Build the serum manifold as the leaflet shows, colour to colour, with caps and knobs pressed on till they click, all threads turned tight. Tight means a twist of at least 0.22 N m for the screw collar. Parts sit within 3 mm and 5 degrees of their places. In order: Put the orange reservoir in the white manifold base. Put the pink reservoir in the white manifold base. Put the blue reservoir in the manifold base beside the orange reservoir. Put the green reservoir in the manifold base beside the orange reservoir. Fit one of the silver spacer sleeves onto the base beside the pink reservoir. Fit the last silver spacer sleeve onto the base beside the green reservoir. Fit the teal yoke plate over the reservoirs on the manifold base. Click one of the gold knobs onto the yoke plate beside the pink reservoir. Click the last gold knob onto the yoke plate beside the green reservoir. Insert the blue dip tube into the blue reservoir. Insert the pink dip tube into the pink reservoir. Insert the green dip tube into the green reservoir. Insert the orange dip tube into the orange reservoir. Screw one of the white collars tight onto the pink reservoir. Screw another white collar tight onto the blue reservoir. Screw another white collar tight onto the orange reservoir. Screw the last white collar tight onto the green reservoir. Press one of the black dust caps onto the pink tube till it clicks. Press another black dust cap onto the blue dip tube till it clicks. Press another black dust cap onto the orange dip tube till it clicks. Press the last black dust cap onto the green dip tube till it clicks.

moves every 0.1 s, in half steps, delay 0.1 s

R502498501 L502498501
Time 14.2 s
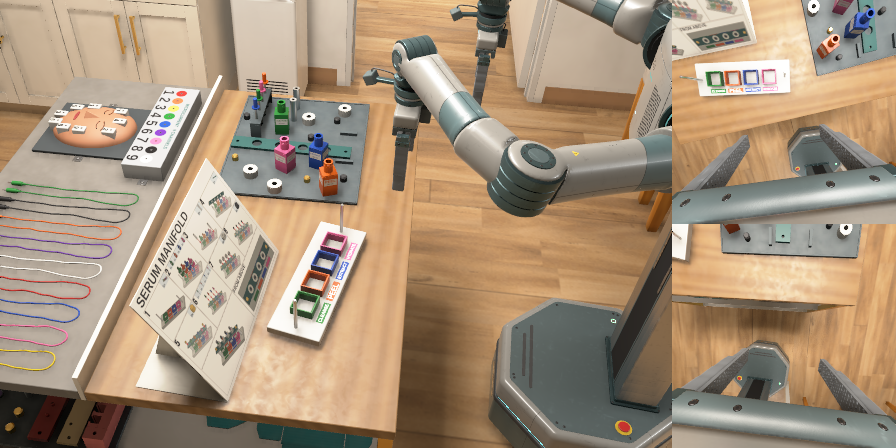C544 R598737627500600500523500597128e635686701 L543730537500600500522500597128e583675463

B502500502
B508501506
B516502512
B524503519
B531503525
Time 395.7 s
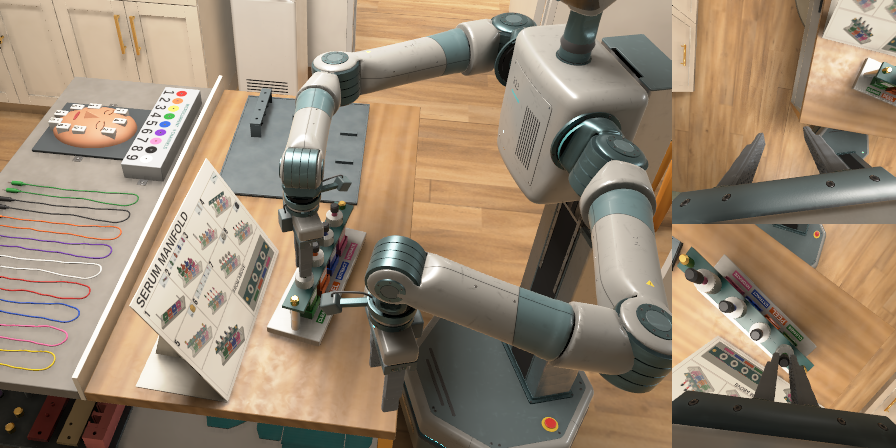C544 R490760490499600500530500404018e508697574 L524730402500600500482500598071e606683389

hold
hold
R503498503
R503502503500500500512
hold
hold
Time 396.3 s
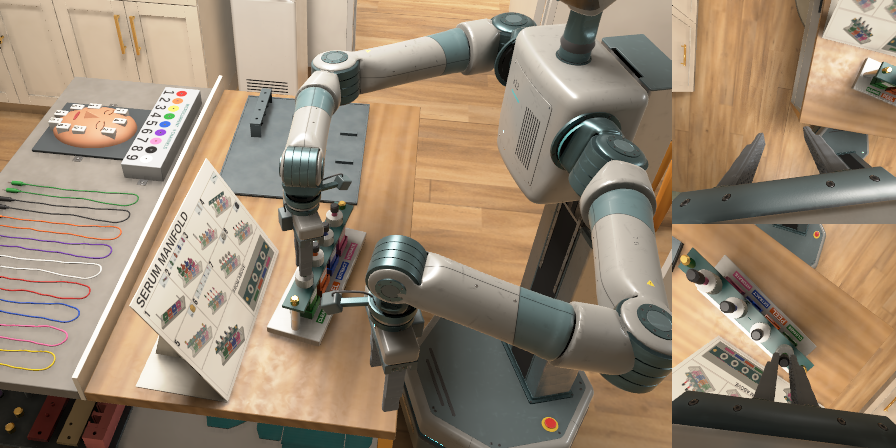C544 R490759491499600500530500404023e508696575 L524730402500600500482500598071e606683389

hold
R501498503
R501482504
R502462507
R503430518
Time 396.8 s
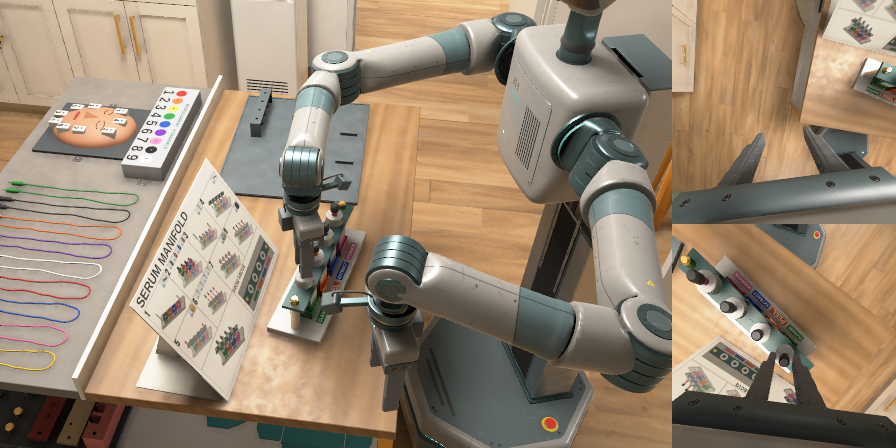C544 R490759491499600500530500405030e508696575 L524730402500600500482500598071e606683389

R504406533500500500540
R504392552500500500540
R506388567500500500529
R505396582e486436569
R506404590e488428576
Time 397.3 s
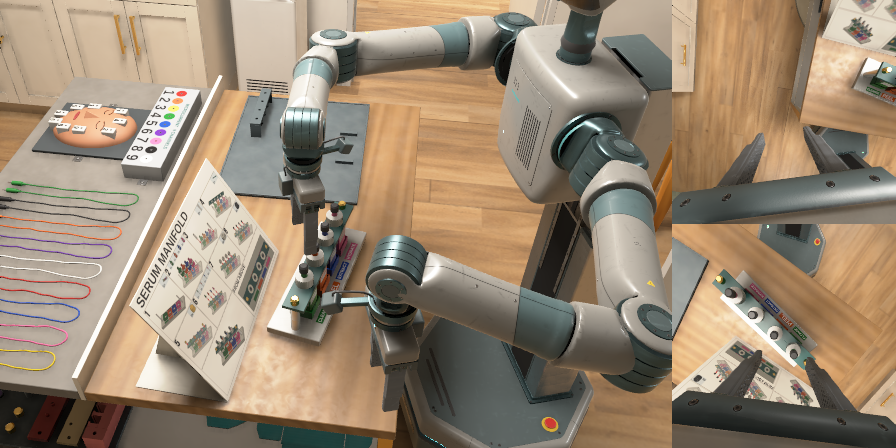C544 R491741499499600500530500404080e506687581 L525730402500600500482500598071e606683389

R507418597e490436583
R506430592e494440582
R507448576e499450569
R505464556e502458547
R504480533e502476526
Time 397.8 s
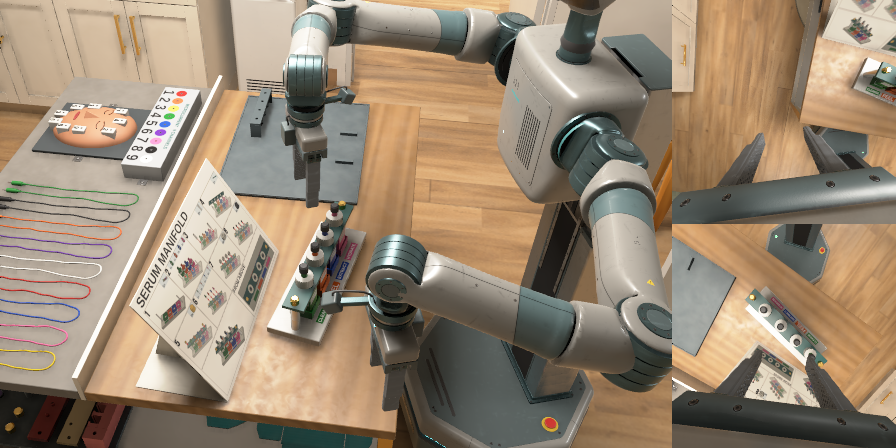C544 R491726515499600500530500405080e504674598 L525730402500600500482500598071e606683389

R503490518e501488509
hold
hold
hold
hold
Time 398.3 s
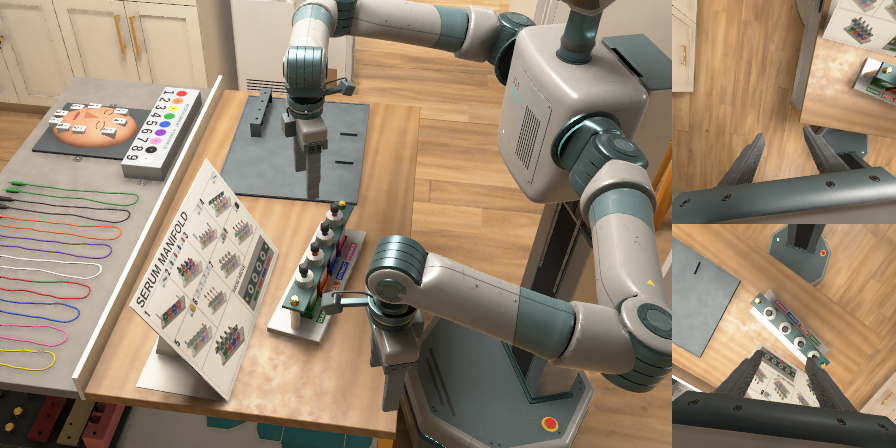C544 R492725518499600500530500405080e504670602 L524730402500600500482500598071e606683389

hold
hold
hold
hold
hold
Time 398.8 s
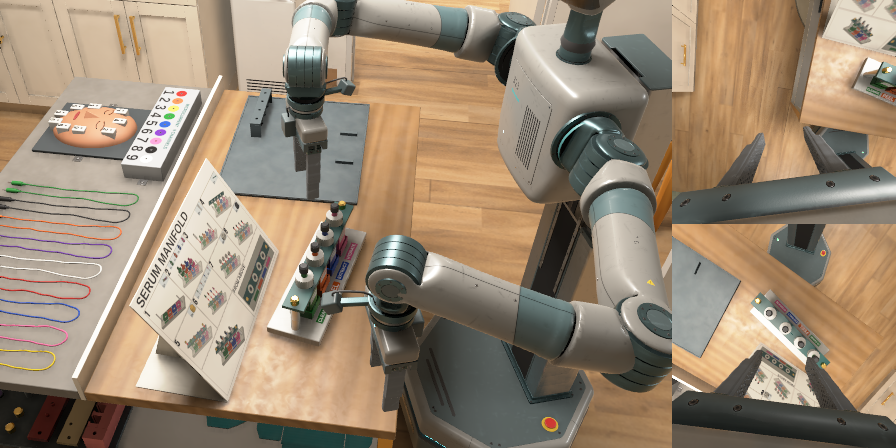C544 R491725518499600500530500404080e504670602 L525730402500600500482500598071e606683389

done
